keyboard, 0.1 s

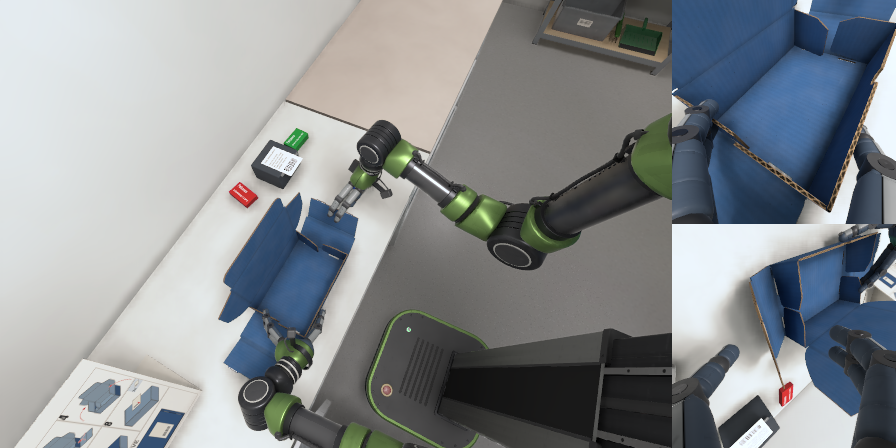R -8 762 403, -49 77 -41, -43 -62 -66, 92, tips 0 -56 146, 12 54 147, -12 54 146. L -145 850 131, -14 53 84, 98 16 6, 126, tips 0 75 145, 12 -73 147, -12 -76 146. Base. Camera 903, -4 91 42, 100 4 0

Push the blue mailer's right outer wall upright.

R> d3 f11 s6 k3 j1 L> x8
